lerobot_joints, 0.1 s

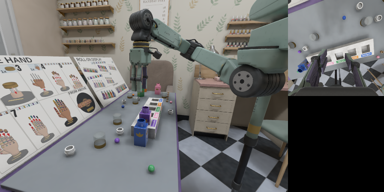R joints 63 106 -68 114 -66 102 -107, 628 -14 150, 0 1 -100, -28 -96 -1, 52. Torso joints 557. Base. Camera 497 505 263, 21 -94 -28, -97 -22 1
{"j1.pos": 63.0, "j2.pos": 105.8, "j3.pos": -68.4, "j4.pos": 114.2, "j5.pos": -65.8, "j6.pos": 101.9, "j7.pos": -106.5, "grip.pos": 44, "t1.pos": 556.5, "forward.pos": 0.0, "left.pos": 0.0, "turn_left.pos": 0.0}

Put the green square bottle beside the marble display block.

{"j1.pos": 68.1, "j2.pos": 107.1, "j3.pos": -70.5, "j4.pos": 110.9, "j5.pos": -66.6, "j6.pos": 101.2, "j7.pos": -111.0, "grip.pos": 44, "t1.pos": 556.3, "forward.pos": 0.0, "left.pos": 0.0, "turn_left.pos": 0.0}
